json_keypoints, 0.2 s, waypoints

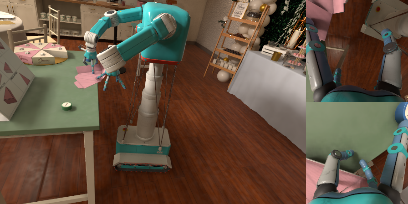R 456 -38 818, 9 -22 -97, -93 -36 -1, 22, tips 0 -18 123, 95 0 109, 0 18 123, -97 0 108. L 287 174 798, 5 -3 -100, -41 -91 1, 126, tips 0 72 123, 97 0 108, 0 -73 123, -96 0 109. Base. Camera 178 1215 1346, -14 -84 -52, -99 7 15
{"right": {"points": [445.0, -11.2, 935.0, 475.7, -30.1, 818.6, 436.5, -45.5, 818.4], "thumb": [0.0, -17.8, 123.4], "index": [95.4, 0.0, 109.3], "middle": [0.0, 17.7, 122.8], "ring": [-96.6, 0.0, 107.9]}, "left": {"points": [281.2, 177.7, 918.1, 256.9, 107.5, 798.8, 317.3, 240.6, 797.8], "thumb": [0.0, 72.4, 123.2], "index": [97.2, 0.0, 107.7], "middle": [0.0, -72.7, 123.3], "ring": [-95.8, 0.0, 109.0]}, "base": [0.0, 0.0, 0.000]}

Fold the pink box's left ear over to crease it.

{"right": {"points": [444.2, -10.6, 925.3, 476.1, -36.1, 810.6, 437.2, -51.2, 810.7], "thumb": [0.0, -17.7, 122.6], "index": [96.7, 0.0, 107.9], "middle": [0.0, 18.0, 122.9], "ring": [-71.6, 0.0, 123.8]}, "left": {"points": [281.5, 178.9, 918.8, 256.8, 109.0, 799.5, 317.7, 241.6, 798.4], "thumb": [0.0, 71.9, 123.6], "index": [96.4, 0.0, 108.4], "middle": [0.0, -71.9, 123.3], "ring": [-96.4, 0.0, 108.4]}}
